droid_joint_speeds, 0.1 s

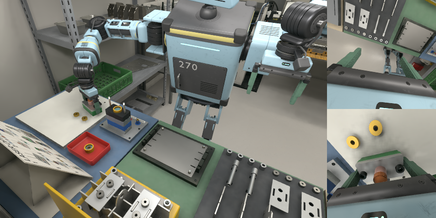R joints 103 88 -106 113 -99 69 -134, 355 -481 23, 1 1 -100, -33 -94 -1, 110. L joints 5 133 33 119 132 -80 43, 371 290 342, 0 0 -100, 0 -100 0, 110. Torso joints 458. Base. Camera 950 191 648, -73 -31 -61, -42 91 3

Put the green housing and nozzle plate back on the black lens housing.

[-0.01, -0.01, -0.01, -0.01, 0.00, -0.01, 0.00, 0.06, 0.00, 0.00, 0.00, 0.00, 0.00, 0.00, 0.00, 0.00, 0.000, 0.000, 0.000, 0.00]
